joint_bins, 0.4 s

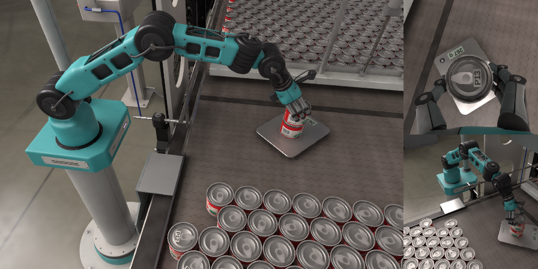R joints -4 52 58 -10 36 85, 763 98 132, 53 18 -83, 30 -95 -1, 68, tips 0 -45 121, 19 35 123, 0 39 123, -19 36 123. Camera 569 -644 726, -11 69 -71, 99 15 -1

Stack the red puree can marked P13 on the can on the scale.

128 129 128 128 127 128 162 128 101 132 128 144 131 128 145 130 128 144 131
